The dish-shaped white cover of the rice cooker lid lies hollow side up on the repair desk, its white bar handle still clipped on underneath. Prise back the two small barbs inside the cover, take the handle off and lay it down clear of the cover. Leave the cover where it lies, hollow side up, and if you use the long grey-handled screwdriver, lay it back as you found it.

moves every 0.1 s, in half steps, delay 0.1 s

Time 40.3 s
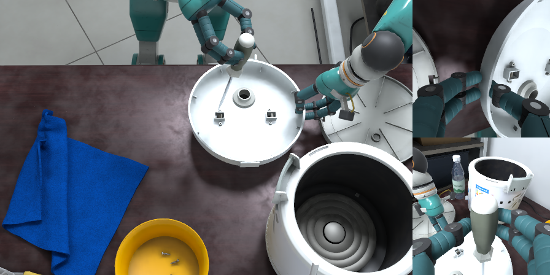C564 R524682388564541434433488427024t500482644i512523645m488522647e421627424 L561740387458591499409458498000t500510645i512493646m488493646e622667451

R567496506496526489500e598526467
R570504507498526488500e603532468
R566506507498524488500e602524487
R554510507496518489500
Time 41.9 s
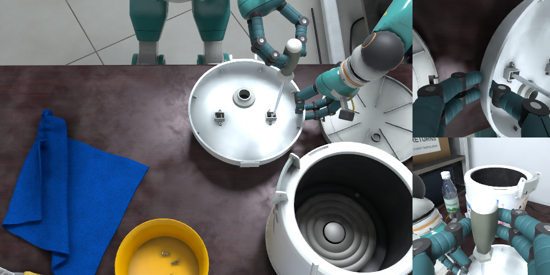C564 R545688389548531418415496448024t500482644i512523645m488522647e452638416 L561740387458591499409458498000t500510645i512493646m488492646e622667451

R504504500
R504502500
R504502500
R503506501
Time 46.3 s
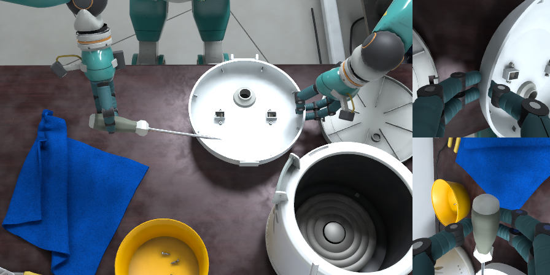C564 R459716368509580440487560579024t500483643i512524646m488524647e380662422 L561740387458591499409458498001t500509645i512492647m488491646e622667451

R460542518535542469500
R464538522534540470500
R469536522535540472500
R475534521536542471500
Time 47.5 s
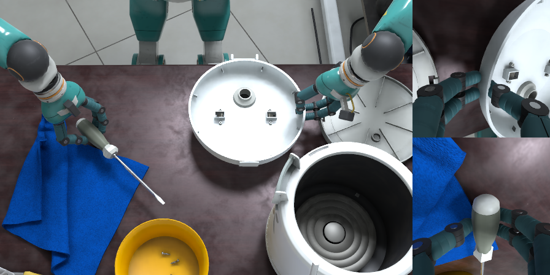C564 R446744375530594485565491575024t500483643i512524646m488523647e370673428 L561740387458591499409458498001t500509645i512492647m488491646e622667450

hold
hold
R497508499502498495500 L500486500
R497516499506498490500 L502470499
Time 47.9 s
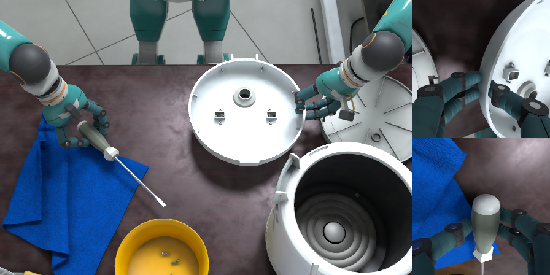C564 R446746375530594485565491575024t500483643i512524646m488524647e370673428 L561740387458591499409458498001t500509645i512492647m488491646e622667451

R497516499506500490500 L504450500
R498512501505498493500 L508434502
R498510501503498494500 L513422502
R500508500504500495500t500522490i500482494m500476491 L517420502
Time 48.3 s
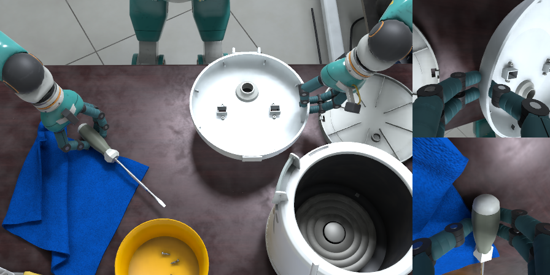C564 R446749376536593490563483575024t500483643i512524646m488524647e369675429 L562728387458591498409458498001t500510645i512492647m488491646e623665454

Rt500508497i500494498m500492498 L522420502
R500502500t500499500i500501500m500501500 L523422501
Rt500498500i500502500m500502500 L521430500
Rt500497500i500503500m500503500 L516442500
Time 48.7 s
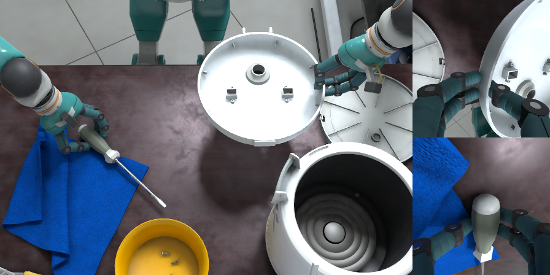C564 R446750375538592491563481575026t500482643i512526646m488525648e369676428 L566713387458591498409458498001t500510645i512492647m488491646e623664456

Rt500496500i500503500m500503500 L510466501
R498496501t500495500i500503500m500504499 L503488501
R494476506t500486502i500506500m500507499
R488454511t500484502i500504500m500505499
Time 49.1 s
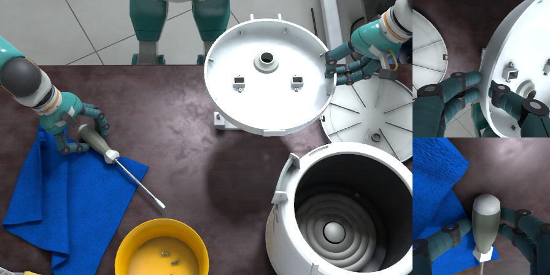C564 R445749376538592491563481575035t500477643i512529646m488529647e369675429 L568705388458591499409458497001t500510645i512492647m488491646e623663456

R475438525t500490501
R465436535t500497501
R475460525
R491488509
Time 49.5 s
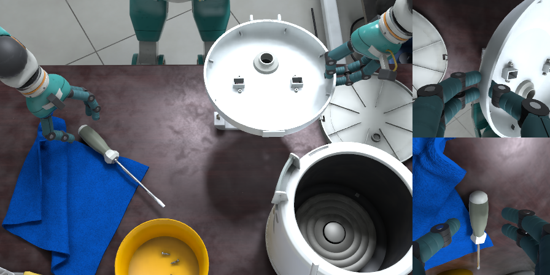C564 R440737381538592491564482575051t500465645i512533646m488533647e364671438 L568705388458591499409458498001t500510645i512492647m488491646e623663456

R500500500
hold
R504500500499498498500t500497500i500504500m500503500
R536496503495488496500
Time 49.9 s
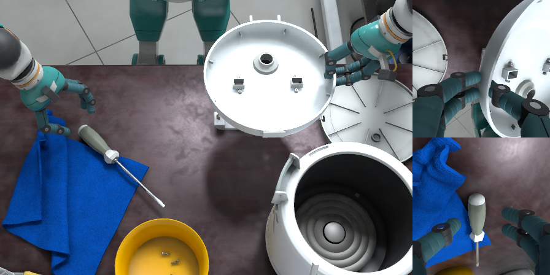C564 R439736382538592491563481575050t500466646i512533646m488533647e364671438 L568705388458591499409458498001t500510645i512492647m488491646e623663456

R572494506492476493500e524498464
R597492506487468493500
R610492508485466490500
R613494511485464490500
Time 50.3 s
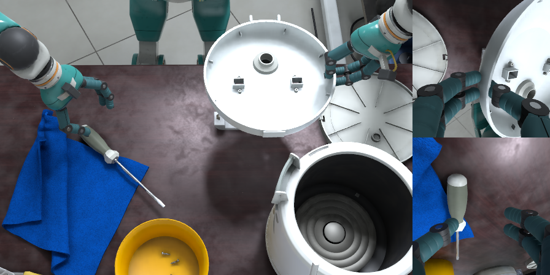C564 R456735383544590492547485587056t500463646i512536646m488536647e371672428 L568705388458591499409458498001t500510645i512492647m488491646e623663456

R611498512485464490500e553512439
R613500511485464490500e560508439
R613504511485464490500e567512440
R610512513485468490500e569520443 Le498498501
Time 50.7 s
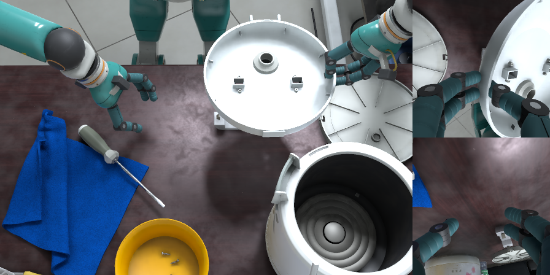C564 R480735385552585496521492597056t500463646i512536646m488536647e384674415 L568705388458591499409458498001t500510645i512492646m488491646e623664456

R603514512488472491500e568520449
R584516508492478493500
R562516505494486497500
R533510502496494497500
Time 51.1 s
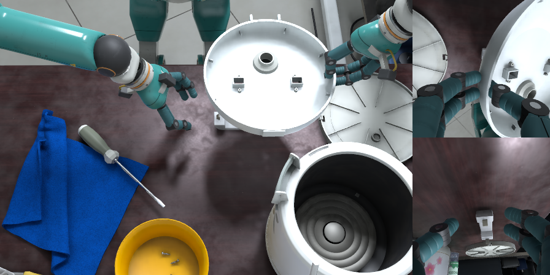C564 R499737387556583500503498600056t500463646i512536646m488536647e395677407 L568705388458591499409458498001t500510645i512492646m488491646e623663456

hold
R500500500
hold
R503504501
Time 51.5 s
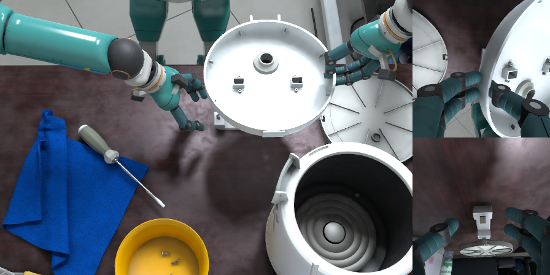C564 R504739388557582500500500600056t500463646i512536646m488536647e398679405 L568705388458591499409458498001t500510645i512492646m488491646e623663456

R519522501
R538540502
R542544502
R537536500
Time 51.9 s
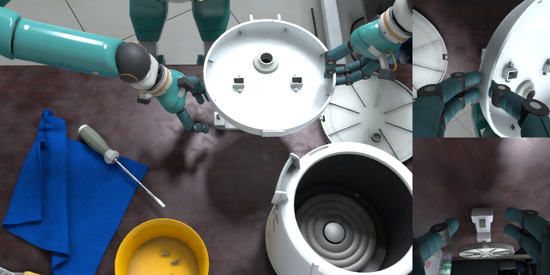C564 R509744388557582500500500600056t500463646i512536646m488536647e404683402 L568705388458591499409458498001t500510645i512492646m488491646e623663456

R528526501
R519518501e519504494
R510508501
hold
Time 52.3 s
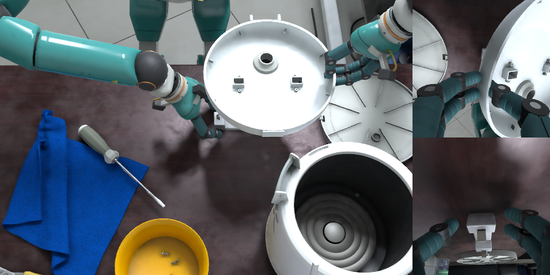C564 R514749388557582500500500600056t500463646i512536646m488536647e409685400 L568705388458591499409458498001t500510645i512492647m488491646e623662456

R500502500
Rt500504500i500496500m500496500
Rt500505500i500495500m500495500
Rt500505500m500495500
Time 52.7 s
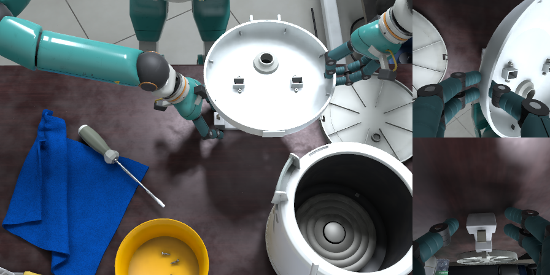C564 R515749388557582500500500600054t500465646i512536646m488535647e409685400 L568705388458591499409458498001t500510645i512492646m488491646e623663456

Rt500505500i500495500m500495500
Rt500505500i500495500m500495500
Rt500505500m500495500
Rt500505500i500495500m500495500
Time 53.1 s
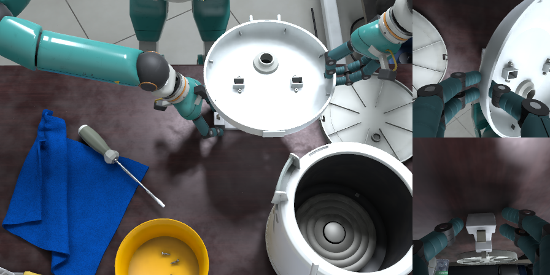C564 R515749388557582500500500600043t500471646i512532646m488529647e409685400 L568705388458591499409458498001t500510645i512492646m488491646e623663456

Rt500505500m500495500
Rt500505500i500495500m500495500
Rt500505500m500495500
Rt500500499i500495500m500500499
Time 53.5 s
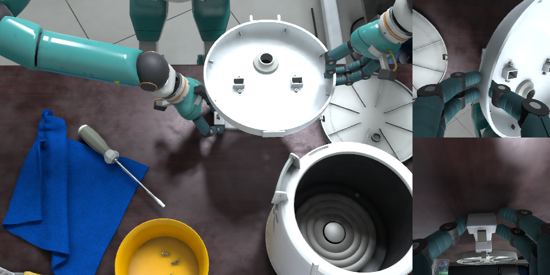C564 R515749388557582500500500600034t500476646i512529646m488524647e409685400 L568705388458591499409458498001t500510645i512492646m488491646e623663456

Rm500500499
Ri500496500
Ri500495500 Li500510496
Rt500499500
Ri500495500
